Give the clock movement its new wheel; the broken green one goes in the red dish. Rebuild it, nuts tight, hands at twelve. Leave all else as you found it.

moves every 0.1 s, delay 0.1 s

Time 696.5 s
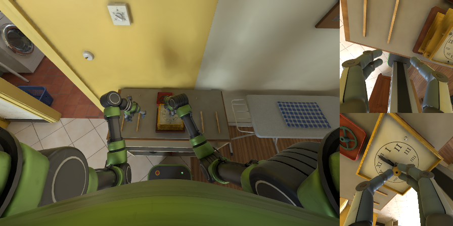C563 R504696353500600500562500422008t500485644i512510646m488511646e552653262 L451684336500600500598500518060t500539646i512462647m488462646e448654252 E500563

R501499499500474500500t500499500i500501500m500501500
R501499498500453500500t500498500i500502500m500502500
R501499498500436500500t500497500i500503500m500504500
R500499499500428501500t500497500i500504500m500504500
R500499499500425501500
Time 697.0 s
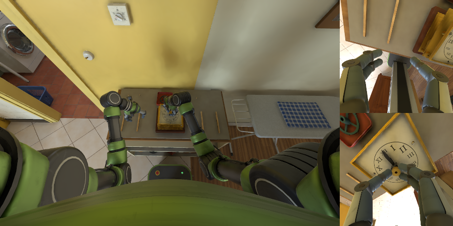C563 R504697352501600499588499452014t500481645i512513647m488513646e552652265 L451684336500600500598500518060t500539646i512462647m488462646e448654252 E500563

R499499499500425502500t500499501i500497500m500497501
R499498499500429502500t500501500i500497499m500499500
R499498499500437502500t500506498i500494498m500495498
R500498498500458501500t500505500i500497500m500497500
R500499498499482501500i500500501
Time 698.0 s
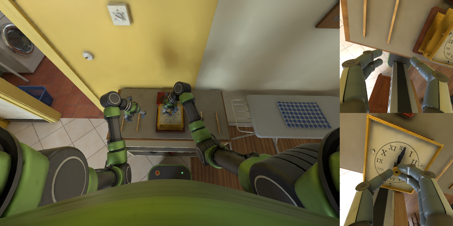C563 R504697352501600500596499529010t500484645i512511646m488511646e549649276 L451684336500600500598500518060t500539646i512462647m488462646e448654251 E500563

R500498500501575501500t500511495i500491497m500493497
R500498500502571501500i500492497
R500498500502563501500t500512495i500491496m500492497
R500498500502544501500t500512496i500491497
R500498500502525501500
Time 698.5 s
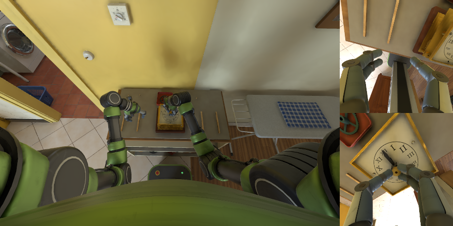C563 R504697352501600499573499431009t500484644i512510645m488510645e552653262 L451684336500600500598500518060t500539646i512462647m488462646e448654251 E500563

Rt500507498i500495498m500495498
R501498500i500494498
hold
hold
R501499500500498500500t500506498i500495498m500495498
R501499499500493500500t500502499i500498499m500498499
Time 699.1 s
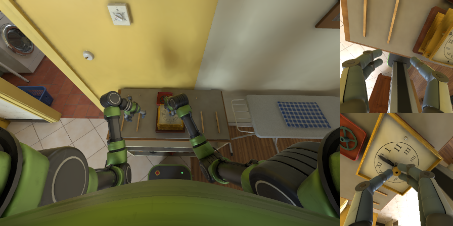C563 R504697353500600500562500421009t500484644i512511646m488511646e552653262 L451684336500600500598500518060t500539646i512462647m488462646e448654252 E500563

R501499499500474500500t500499500i500501500m500501500
R501499499500453500500t500498500i500502500m500502500
R500499499500436500500t500497500i500503500m500504500
R500499499500428501500i500503500
R499499499500425501500
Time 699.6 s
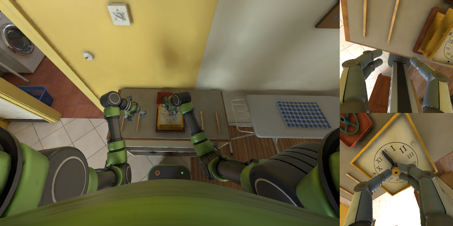C563 R504697352501600499592498461016t500481645i512513646m488514646e551652267 L451684336500600500598500518060t500539646i512462647m488462646e448654252 E500563

R499498499500425502500t500498501i500497500m500498501
R499498498500429502500
R500498498500437502500m500497501
R500498498499458501500t500501500i500499500m500500499
R500499498499482500500t500506498i500496498m500497498
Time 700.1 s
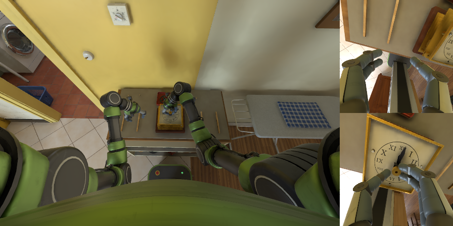C563 R504697352500600501589499546017t500479645i512513647m488513647e548648278 L451684336500600500598500518060t500539646i512462647m488462646e448654251 E500563

R500499499500516500500t500512496i500492497m500493497
R500499499500544500500t500514494i500489495m500491496
R500499499500564500500t500510496m500491497
R501499499500572500500t500506498i500493498m500494498
R501499500500575501500t500507498i500493498m500493498
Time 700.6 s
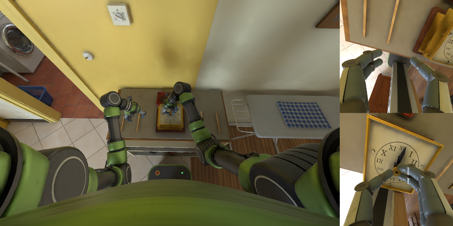C563 R504697352501600500598499519009t500484643i512511645m488511645e550650273 L451684336500600500598500518060t500539646i512462647m488462646e448654251 E500563

R501499500501575501500t500509497i500492497m500492497
R500499500501571501500t500512496i500491497m500492497
R500498500502563501500
R500498500502544501500i500492497m500492497
R500498500502525501500
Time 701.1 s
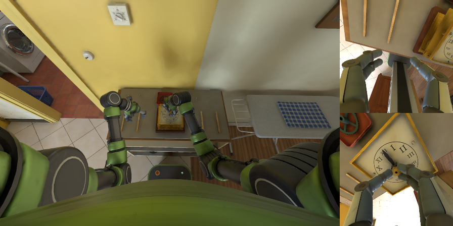C563 R504697353500600498573499431009t500484644i512510646m488511646e552653263 L451684336500600500598500518060t500539646i512462647m488462646e448654252 E500563

hold
R500499499501504500500m500490496
R500499499t500512495i500491496m500488495
hold
Rt500509497i500493498m500490497
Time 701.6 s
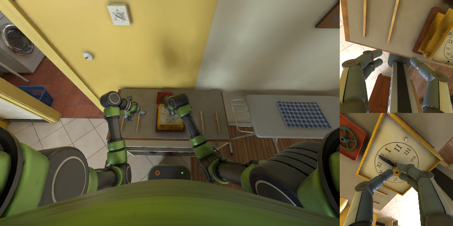C563 R504696353500600500562500422009t500485644i512510646m488512646e552653261 L451684336500600500598500518060t500539646i512462647m488462646e448654251 E500563

R500500499500499500500t500503499i500498499m500497499
R500500499500493500500t500499500i500501500m500501500
R500501498500474500500t500498500i500502500m500502500
R500501498500453500500t500497500i500503500m500503500
R500500498500436500500t500497500
